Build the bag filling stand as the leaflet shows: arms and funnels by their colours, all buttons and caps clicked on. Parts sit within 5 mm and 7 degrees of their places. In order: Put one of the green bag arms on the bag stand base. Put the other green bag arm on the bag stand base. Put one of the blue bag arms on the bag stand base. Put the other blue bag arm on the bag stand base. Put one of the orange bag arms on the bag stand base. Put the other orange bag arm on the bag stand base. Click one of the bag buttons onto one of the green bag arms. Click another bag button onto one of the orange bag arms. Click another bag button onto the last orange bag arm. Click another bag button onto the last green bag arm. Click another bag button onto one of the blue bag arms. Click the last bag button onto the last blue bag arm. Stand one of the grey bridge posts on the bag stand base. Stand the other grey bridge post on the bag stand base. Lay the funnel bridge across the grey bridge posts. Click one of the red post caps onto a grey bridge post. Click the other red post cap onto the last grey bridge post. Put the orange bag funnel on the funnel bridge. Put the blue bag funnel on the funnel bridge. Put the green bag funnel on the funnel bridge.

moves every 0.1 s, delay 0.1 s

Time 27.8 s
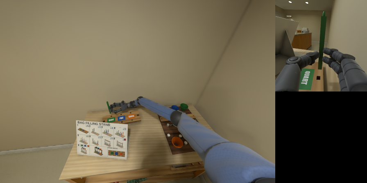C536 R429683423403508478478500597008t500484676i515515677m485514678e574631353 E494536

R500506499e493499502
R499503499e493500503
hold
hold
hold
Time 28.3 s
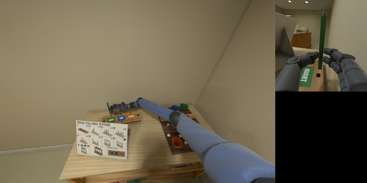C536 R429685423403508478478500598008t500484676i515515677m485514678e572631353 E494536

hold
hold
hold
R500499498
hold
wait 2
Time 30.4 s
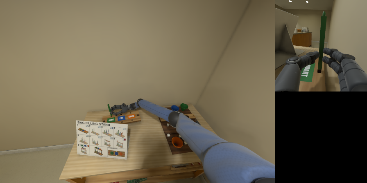C536 R430690423403508477477500597008t500484676i515515677m485514678e571632353 E494536

R500504499
R499504498
R499504498
R499504499
R500504499
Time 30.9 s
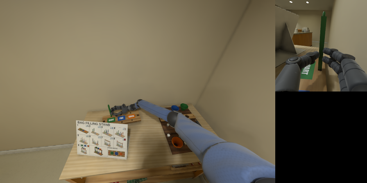C536 R430692423403508477476500597008t500484676i515515677m485514678e568631353 E494536

R499503499
R499504498
R499498498
hold
hold
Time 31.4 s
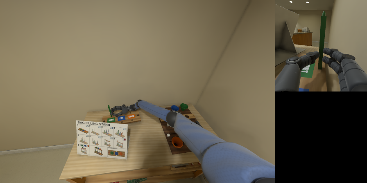C536 R430694423403508477477500597008t500484676i515515677m485514677e567632354 E494536

hold
hold
hold
hold
hold
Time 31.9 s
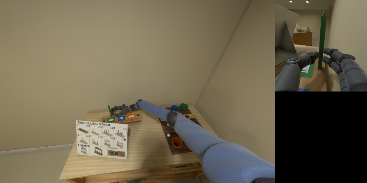C536 R430694423403508477477500597008t500484676i515515677m485514677e568632353 E494536

hold
R499496498
R499493498
R499494499
R500497499
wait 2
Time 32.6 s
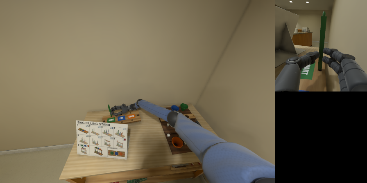C536 R430692423403508477477500597008t500484676i515515677m485514677e568631353 E494536

hold
R499499498501500501500
R499500497502500503500
R499502497
R499504497
R498504498
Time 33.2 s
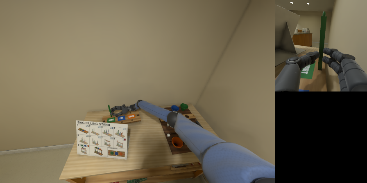C536 R430693422403506477477498597008t500484676i515515677m485514677e568632353 E494536

R498504498
R499498499
hold
hold
R499499498
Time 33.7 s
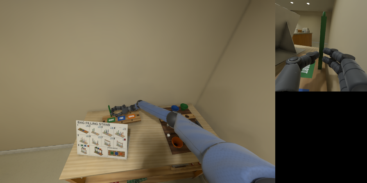C536 R430694422403506477477498597008t500484676i515515677m485514677e567632353 E494536

hold
hold
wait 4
R499496499
R499494499
hold
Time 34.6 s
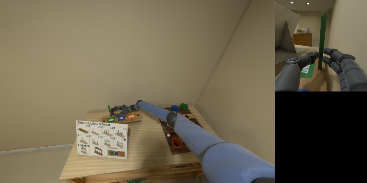C536 R430693422403506477477498597008t500484676i515515677m485514677e568632353 E494536

hold
hold
R499499498500499500500
R498499498
R497500498499499500500
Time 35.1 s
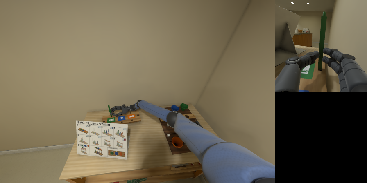C536 R430692422403506476476498597008t500484676i515515677m485514677e567632353 E494536

R498503498
R499504498500499500500
R500504498
R499504499
R500505499
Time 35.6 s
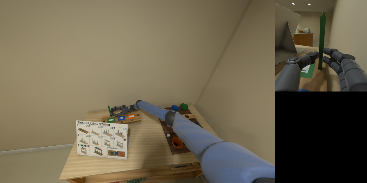C536 R430695422403505475475499597008t500484676i515515677m485515677e564631354 E494536

R499503498
R499503498t500517492i500489496
R499504498
R499504498
R499504498
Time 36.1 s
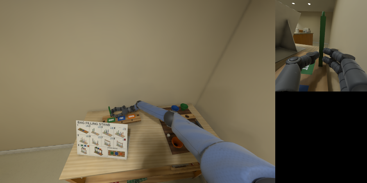C536 R430698422403505475475499597008t500484676i515515677m485515678e562631354 E494536

R499504498
hold
R500498498
hold
hold
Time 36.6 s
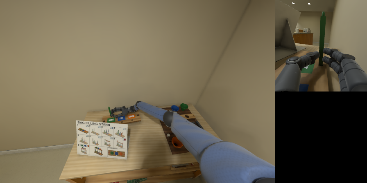C536 R430699422403505475475499597008t500484676i515515678m485515678e561631354 E494536

hold
hold
hold
Rt500510496i500493498m500492498
Rt500502500i500499500m500499500
R499498498t500499500i500501500m500501500
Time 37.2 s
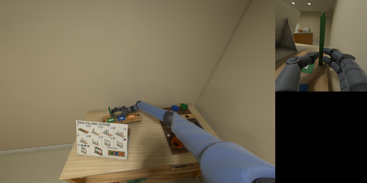C536 R430699422403505475475499597009t500484676i515515678m485516678e561631354 E494536

Rt500498500i500502500m500502500
Rt500498499m500502499
hold
hold
Ri500502499m500501500
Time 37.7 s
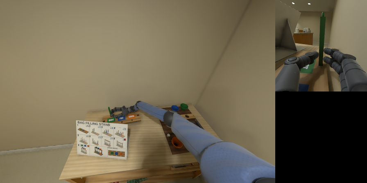C536 R430698422403505475475499597014t500481676i515517678m485518677e561631354 E494536

Rt500499501i500502500
Rm500501501
R499498499t500499501
Rt500499500
hold
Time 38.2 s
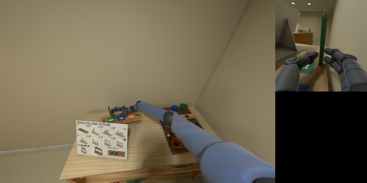C536 R430698422403505475475499597017t500479676i515519678m485519678e561631354 E494536

hold
R512498501t500498500i500502500m500502500
R526497502502500500500t500500501i500501500m500500499
R542489499508500500500m500500499
R551481493516499500500t500501500m500499500
R554476489526498500500e568491493
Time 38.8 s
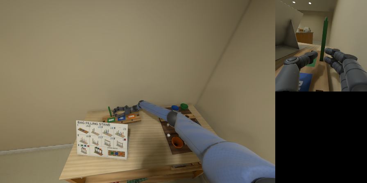C536 R440697423403507475475494597019t500479677i515520678m485520678e572631353 E494536

R549476485533496500500e565484493
R547478484537494500500e563475496
R548480484539493500500e562467497
R549484485539491501500
R550486484538490500500
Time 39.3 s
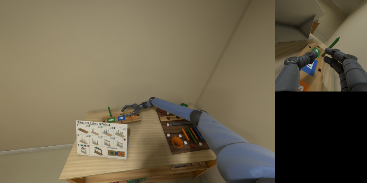C536 R467686416405522477468441575018t500479677i515520678m485519678e609621348 E494536

R550489484538489500500
R551491483538487499500
R550492483537486499500
R551493484537485498500e538456492
R551494484536483498500e534456492
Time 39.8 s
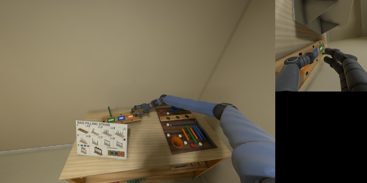C536 R494681408410539479458410512018t500479677i515520678m485519678e636601343 E494536

R550494484535482498500e531459490
R550496484535481498500e529462488
R551496484534480498500
R550497484533479497500
R550497484533478496500
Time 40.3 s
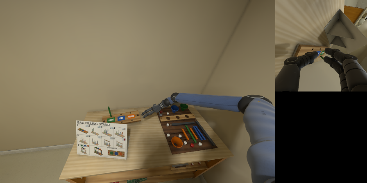C536 R521679400418555483464427442018t500479677i515520678m485519678e655579335 E494536

R550497484532476496500
R550498484531475496500
R550499484530474496500e518471483
R550498484529473495500e518474480
R550498485528472495500e517478478
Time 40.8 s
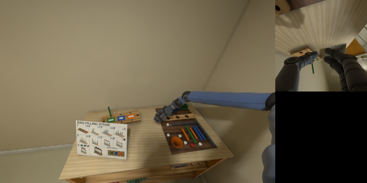C536 R549680392429569486496477403018t500479677i515520678m485519678e667564324 E494536

R550499484527472495500e517481478
R551498484526470494500
R550498484525470493500
R550499484524469493500
R551499485523468493500
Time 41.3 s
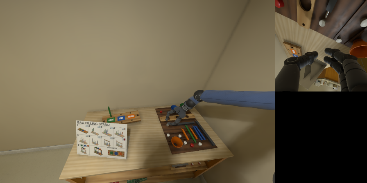C536 R579679383444582491552526418018t500479677i515520678m485519678e679552307 E494536

R550499485522467493500
R549500484521466492500
R550501484520466492500
R552502484518466492500
R553506484514471492500
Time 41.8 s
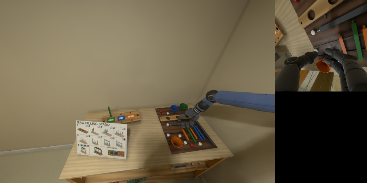C536 R604680376458591495587539470018t500479677i515520678m485519678e685550294 E494536

R551511485510477494500
R537517489506487496500
R519522494502495498500
R506519498
R500513499500500499500
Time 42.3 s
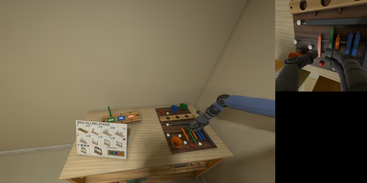C536 R626688370466594498594534508018t500479677i515520678m485519678e689552284 E494536

R498506499
R499502498
R500500499
hold
hold
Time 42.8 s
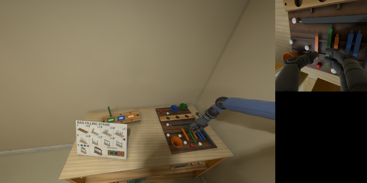C536 R627692369467594497594533508018t500479677i515520678m485519678e689553285 E494536

hold
hold
hold
R498497499
hold
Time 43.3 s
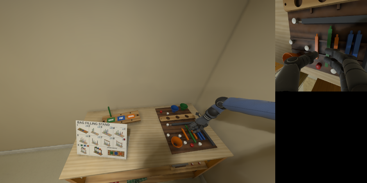C536 R627693369467594497594533508018t500479677i515520678m485519678e689553285 E494536

hold
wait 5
R500505499500500502500
R501512500499499504500
R501515500499499504500
R500514500499500503500
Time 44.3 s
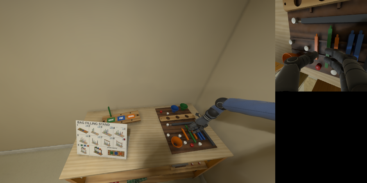C536 R627696370464593496593536509018t500479677i515520678m485519678e688554288 E494536

R500513499
R499511498
R499505499
hold
Rm500501500
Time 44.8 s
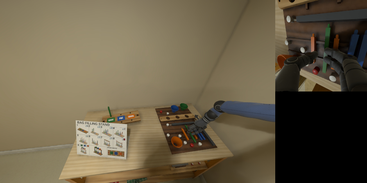C536 R627702370462592496592538508017t500479677i515519677m485519678e687555290 E494536

hold
Ri500501501
hold
Rm500502501
Rm500501501
R497500498
R494500498i500502501
R491500498
R491499498
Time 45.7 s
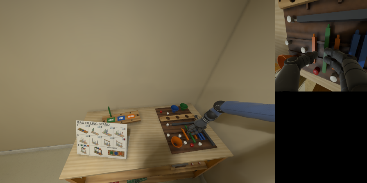C536 R626702370462592496592538508017t500479677i515519678m485519678e687555290 E494536

R491500498
R491500498m500502500
R491500498i500503501
R491500498
R492500498
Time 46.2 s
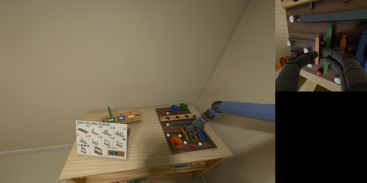C536 R622702369462593496592538508017t500479677i515519678m485519678e686555291 E494536

hold
hold
Ri500503501
Rm500501501
R499494499
R499485499i500504501
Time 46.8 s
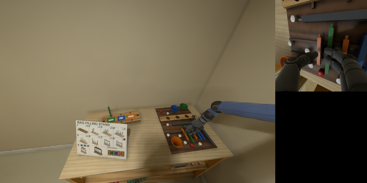C536 R620702369462593496592538508018t500479677i515519678m485520678e686556291 E494536

R499479499i500501500
R499479498i500498500m500499500
R498483499i500498499
R499489500
R499494499
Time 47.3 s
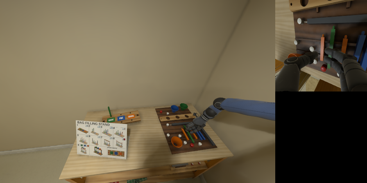C536 R620693369462592496592538508018t500479677i515520678m485520679e688554287 E494536

hold
R499497499
hold
hold
hold
B500501503
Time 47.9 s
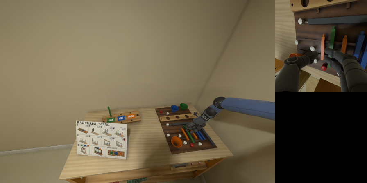C536 R620692369462592496592538508018t500479677i515520678m485520679e688554287 E494536

B501502510
B502504521
B503507533
B503510544
R498498499500500499500 B504512554
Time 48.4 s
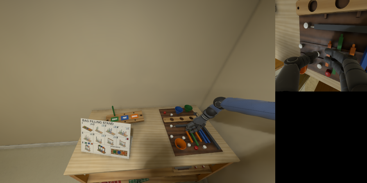C536 R620692370462592496592539508018t500479677i515520678m485520679e687554288 E494536

B505513562
B506515570
B506516575
B506517578
B506517581
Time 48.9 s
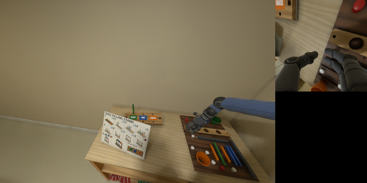C536 R620692369462593496592538508018t500479677i515520678m485520679e684554292 E494536

B506517580
B506517578
B506516573
B505515569
B504513561
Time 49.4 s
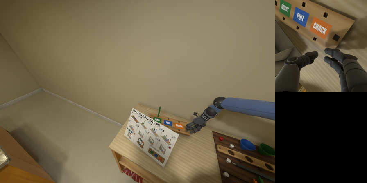C536 R620692369462593496592538508018t500479677i515520678m485520679e688554286 E494536

B504512553
B504509543
B503507532
B502504520
hold
